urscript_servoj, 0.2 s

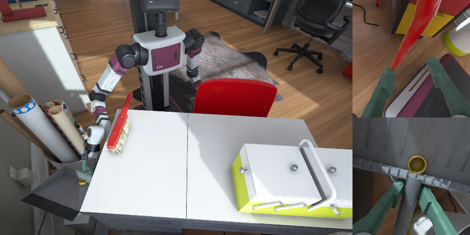R joints -9 45 92 9 -55 -121, 383 -592 502, 46 -50 -73, -73 -69 0, 21. L joints -15 10 74 -109 62 -58, 290 117 368, 28 -72 -63, -44 -68 58, 56. Torso joints 441. Camera 928 -413 1382, -56 34 -76, 49 87 3
servoj([-0.1619, 0.7856, 1.5972, 0.1578, -0.9595, -2.1127]) # right
rq_move(202) # right
servoj([-0.2686, 0.1770, 1.2988, -1.9077, 1.0814, -1.0160]) # left
rq_move(113) # left
set_torso([0.441])

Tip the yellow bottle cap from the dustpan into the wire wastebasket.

servoj([-0.1656, 0.7827, 1.5995, 0.1459, -0.9543, -2.1060]) # right
rq_move(215) # right
servoj([-0.2683, 0.1771, 1.2965, -1.9061, 1.0810, -1.0182]) # left
